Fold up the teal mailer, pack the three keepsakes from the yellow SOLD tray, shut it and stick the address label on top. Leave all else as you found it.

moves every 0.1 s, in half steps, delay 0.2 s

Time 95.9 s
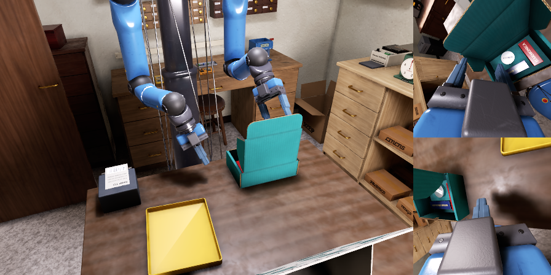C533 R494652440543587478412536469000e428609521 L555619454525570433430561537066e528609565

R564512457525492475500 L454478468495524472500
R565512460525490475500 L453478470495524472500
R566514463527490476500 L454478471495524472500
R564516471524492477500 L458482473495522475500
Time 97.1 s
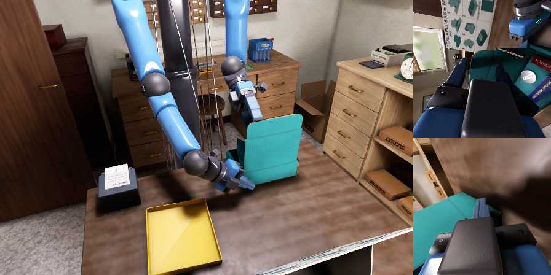C533 R532665425576562521441579484000e453593476 L533610434523550417487587548066e529609557

hold
L503502495
R500500504 L508514477500498500500
R498500508 L510522465
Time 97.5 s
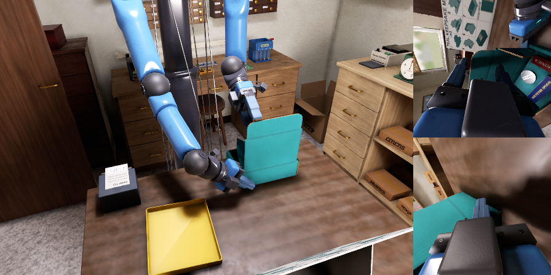C533 R531664426576562521441579483000e453593476 L532610434523550416487587548066e529609557

R498500508 L508516472
L503510486496500500460
L499510502482498495460
L497512514471498491460
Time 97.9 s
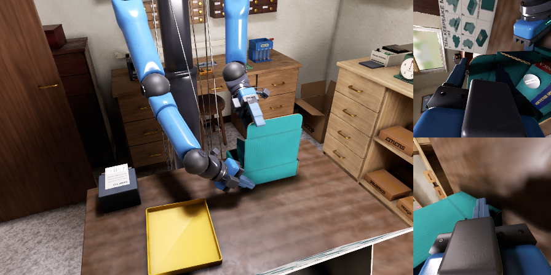C533 R531665427576562521440579484000e452594478 L534614428524550417486587548066e528609553

L497518519465500490460
L498538517467500489460
L500544509473500490465
L500528500474500493500
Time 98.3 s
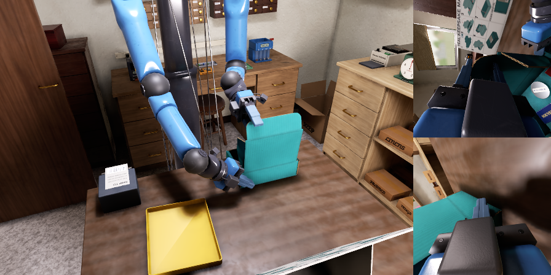C533 R531664427576562521441579483000e452594477 L534614430527529408491596528035e529609561

L500520500474500493500
L499510502474500493500
L498506504476500494500
L499504502482502495500
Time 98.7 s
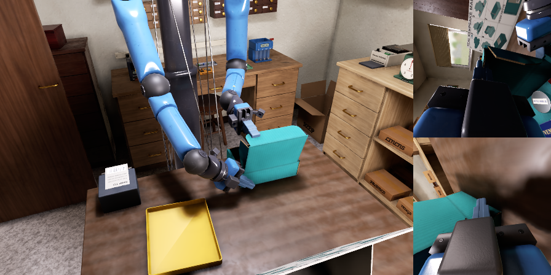C533 R531665426576562521440579484000e452594478 L534620431528507404498600507002e530609566

hold
L499494502502500501540
L498484512510498503500
L491472534513498505540
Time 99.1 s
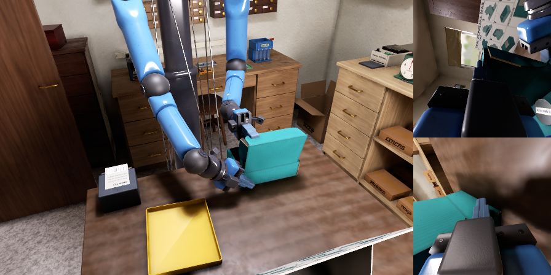C533 R531665427576562521440579483000e452594478 L533621432527494404502600494002e530609565

L481460560516500504540
R499498502 L482446563520500506540
L491420538521500507527
L496414507518500505500
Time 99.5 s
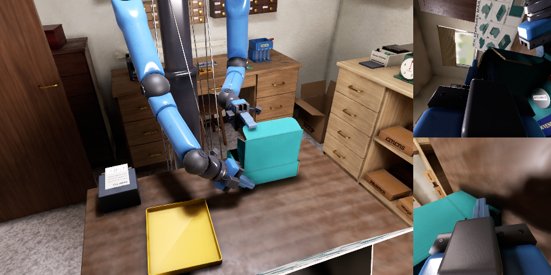C533 R531665427576562521440579484000e452594478 L531616439528505404499600505029e533608573

L502428479514500503500
L509456462508500502500
L513486455
L512502465
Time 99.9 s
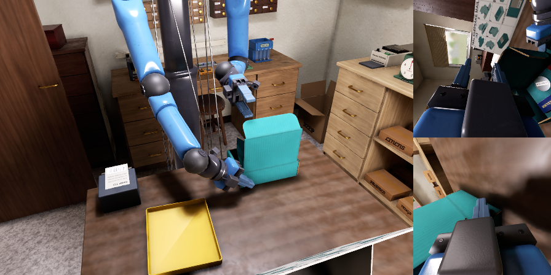C533 R531664427576562521440579483000e452594478 L530600442527519406495598519056e533608573

L506502485
hold
hold
hold
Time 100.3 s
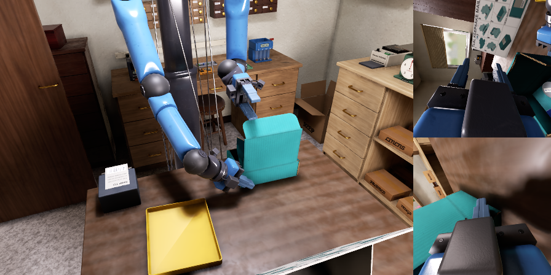C533 R531665427576562521440579484000e452594478 L532598435527520406494598520056e530609565

hold
R500500500 L498528512500504500500
L495554527504506502500
L494556528516502504500
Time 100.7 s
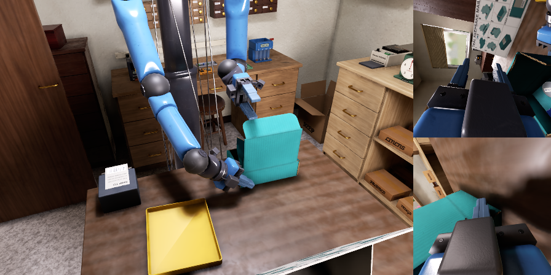C533 R531665427576562521440579483000e452594478 L532598435527520406494598519056e530609565

R501498503 L496552525528500506500
L493548526534500509500
L490548531537500511500
L490548531540502510500
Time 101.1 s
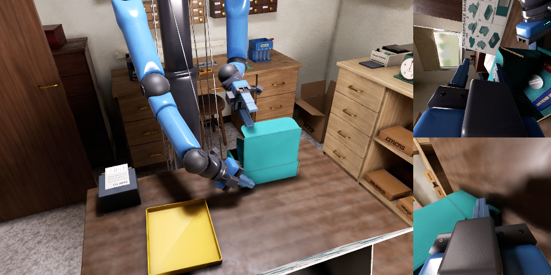C533 R531664427576562521441579483000e452594478 L531608440525529407493596528056e531608571

L490546531538502509500
L491546529532500508500
L492548528526500507492
L491558529521500507500
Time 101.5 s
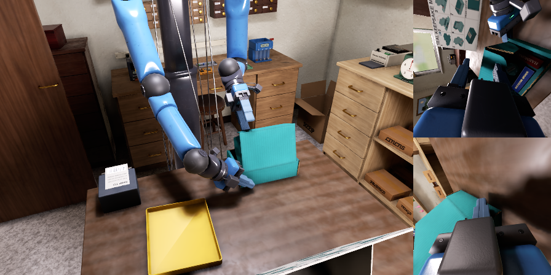C533 R531664427576562521440579483000e452594478 L529620448521558421486582556056e531609569

L492562532520500506500
L496542520
L500516504504498502500
hold
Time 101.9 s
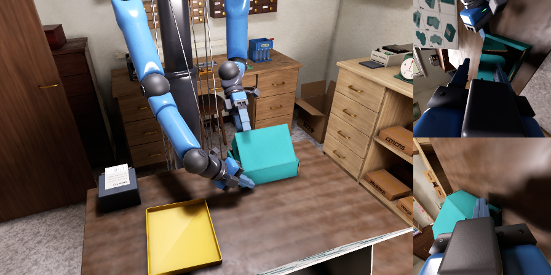C533 R531664427576562521441579483000e452594478 L527630454518570431483571568055e531609571

L500500496500500500500
L500500496
hold
hold
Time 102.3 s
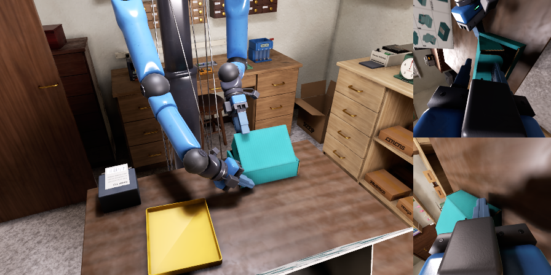C533 R531664427576562521441579483000e452594478 L527633456517573434481568571047e531608571

L498524504504500500493
R498500499 L495546509510498503500
L496546507510498503500
L499538502508500502500
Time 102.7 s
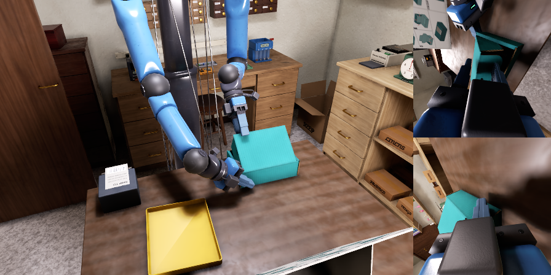C533 R531664427576562521441579483000e452594478 L526637457517576437481565573048e532608571

L500530500508500502500
L500524500508500502500
L500520500512500504500
L499516502513500505500
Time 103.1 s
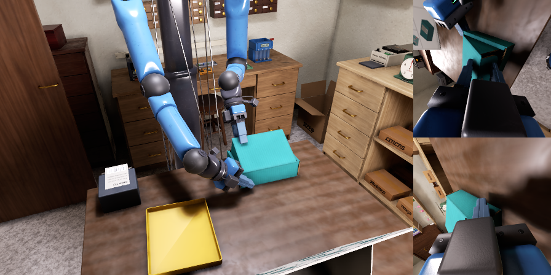C533 R531664427576562521441579483000e452594478 L526644459515580442480560578041e531609570

L497512510516498504500
L496510516518498505500
L496516516518500505500
L497526514516500504500
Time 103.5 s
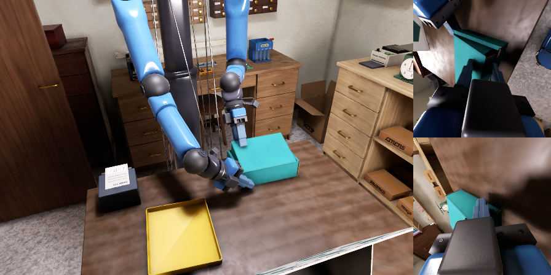C533 R531664427576562521440579483000e452594478 L525647460513586451478551583041e531609567

L497530510510500503500
L500528504
L499522502
L500514500
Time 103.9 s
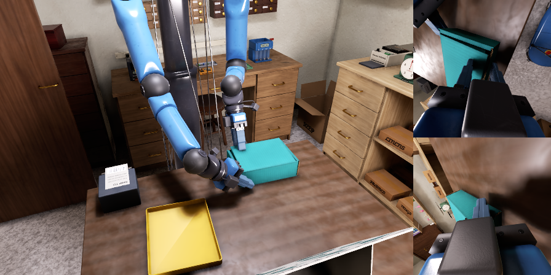C533 R531664427576562521440579483000e452594478 L525653463511591460477541588041e530609565

L500506500
R499498497 L499500502
R491490484 L499488506
R479478468 L498470512
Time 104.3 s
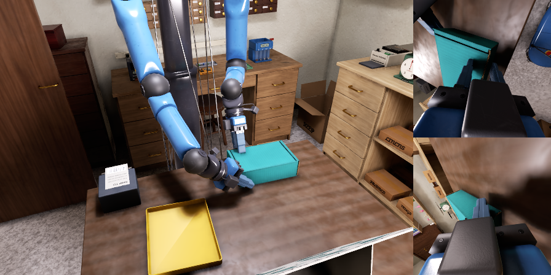C533 R531664427576562521440579483000e452594478 L525656463511591460477541588041e530609565

R463458460 L492442528
R453446461 L488426539
R467462478 L492450528
L497484510
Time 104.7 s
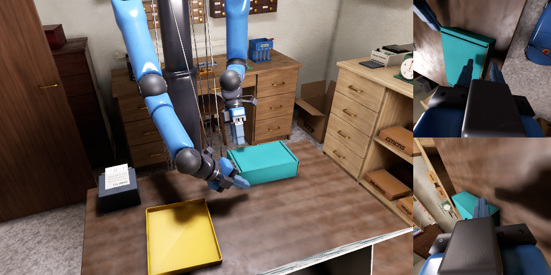C533 R525658420576562521440579483000e450593476 L523646468510591460477541588040e531609568

hold
hold
hold
hold
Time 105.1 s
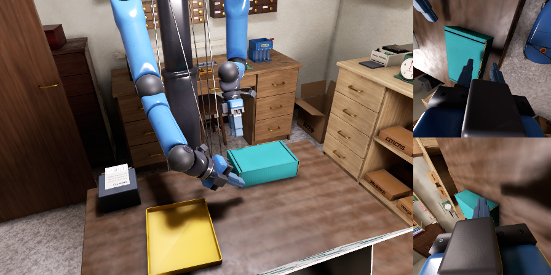C533 R522654418576562521441579483000e448594476 L523642470511591460477541588040e531609570

B498501495
B493503481
B487507463
B483510450
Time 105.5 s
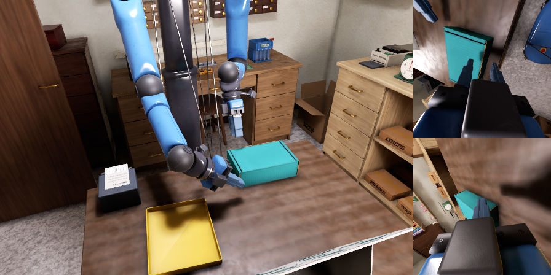C533 R521655418576562520440579484000e447594476 L522643470510591460478541588040e531609569

B482510447
B484509453
B489506467
B496502486
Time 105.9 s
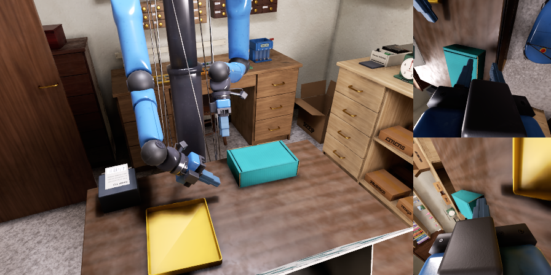C533 R500654421578562509439579493000e437594488 L509642472504591459491541591040e533609569

R501504494
hold
hold
hold
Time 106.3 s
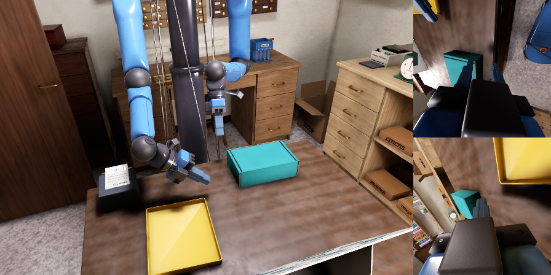C533 R495654422578562505438579496000e434594493 L506642473502591459495541591040e534609568

hold
hold
hold
hold
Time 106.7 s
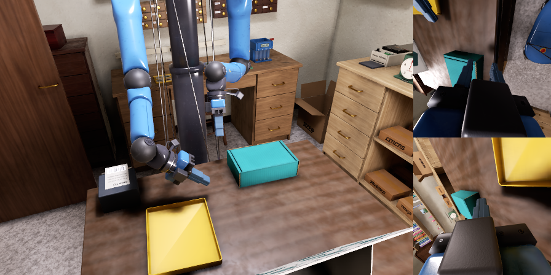C533 R495655421578562506438579496000e434594493 L506642472502591459495541591040e534609568

hold
R463474510502506492530
R425446521503514486500
R409444526504516484500
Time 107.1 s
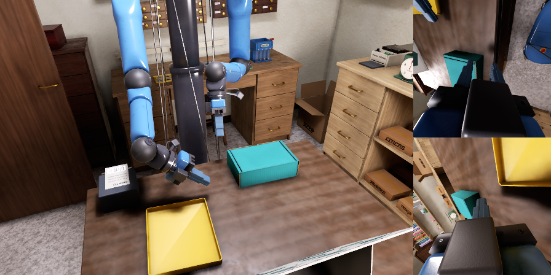C533 R494654422579561505439579496000e434594493 L506643472502591459495541591040e534609568

R406452527505514482500
R404470526503514481500
R403484525502516483500
R400494526505516482500
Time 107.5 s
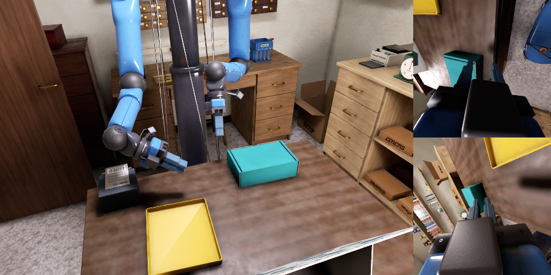C533 R477644427585552498448585504013e424602507 L506642473502591459495541591040e534609568

R397498526505514482500
R396500528505514482500
R396500528504514484500
R396500528504516484500
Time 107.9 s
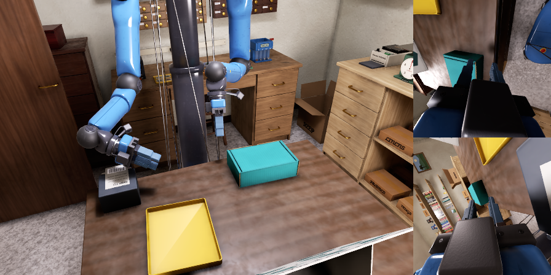C533 R452641433591540488462592513030e418605516 L506642472502591459495541591040e534609568

R396502528505516482500
R394506527505514482500
R396512524502514483500
R398522525504516484500
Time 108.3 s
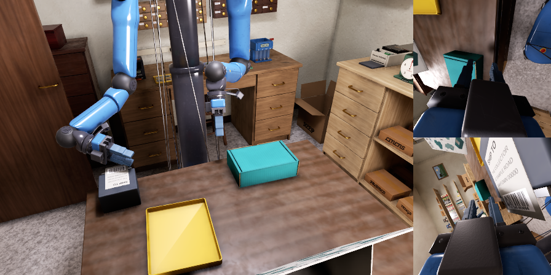C533 R428642439593528478476595520030e412606520 L506642472502591459495541591040e534609568

R405526524504516484500
R441524516504510488500
R479518505503504495500
R496508498501502498500
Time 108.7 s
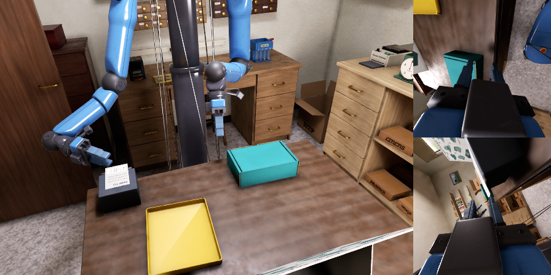C533 R408646445593517467491597524030e402604518 L506642472502591459495541591040e534609568

hold
hold
hold
R531506494499500502500
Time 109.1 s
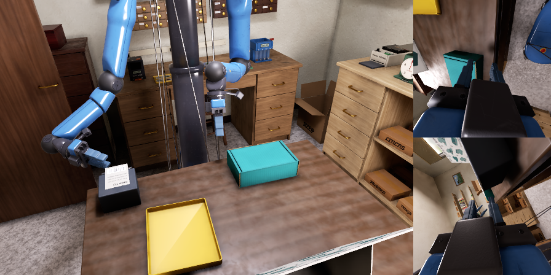C533 R406648445593515466493597525030e400602517 L506642472502591459495541591040e534609568

R557510487499500502470
R548508487
R525502491
R511500497
